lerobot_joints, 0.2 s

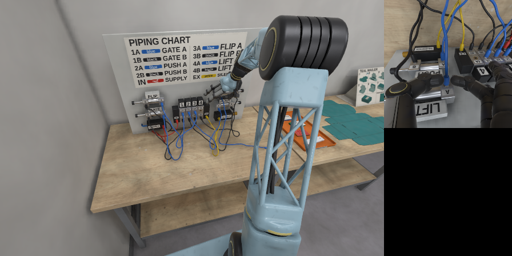R joints 26 26 4 89 20 47 -118, 812 -235 252, 41 13 -90, 7 98 17, 12, tips 0 -20 159, 30 95 176, 0 15 160, -30 95 176. Torso joints 469. Base. Head -16 40. Camera 22 179 750, 74 -21 -64, -28 -96 0
{"j1.pos": 25.9, "j2.pos": 26.0, "j3.pos": 4.0, "j4.pos": 89.2, "j5.pos": 20.1, "j6.pos": 46.7, "j7.pos": -118.2, "grip.pos": 8, "thumb_x.pos": 0.0, "thumb_y.pos": -20.2, "thumb_z.pos": 158.7, "index_x.pos": 30.3, "index_y.pos": 95.0, "index_z.pos": 176.3, "middle_x.pos": 0.0, "middle_y.pos": 15.0, "middle_z.pos": 160.4, "ring_x.pos": -30.3, "ring_y.pos": 94.6, "ring_z.pos": 176.0, "t1.pos": 468.8, "forward.pos": 0.0, "left.pos": 0.0, "turn_left.pos": 0.0, "pan.pos": -16.1, "tilt.pos": 40.0}

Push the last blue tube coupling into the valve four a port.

{"j1.pos": 27.1, "j2.pos": 22.6, "j3.pos": 4.2, "j4.pos": 92.2, "j5.pos": 20.4, "j6.pos": 47.4, "j7.pos": -119.1, "grip.pos": 17, "thumb_x.pos": 0.0, "thumb_y.pos": -23.8, "thumb_z.pos": 158.7, "index_x.pos": 30.3, "index_y.pos": 114.1, "index_z.pos": 165.5, "middle_x.pos": 0.0, "middle_y.pos": 20.7, "middle_z.pos": 160.4, "ring_x.pos": -30.3, "ring_y.pos": 112.2, "ring_z.pos": 166.7, "t1.pos": 468.9, "forward.pos": -0.1, "left.pos": 0.0, "turn_left.pos": 0.0, "pan.pos": -16.1, "tilt.pos": 40.0}
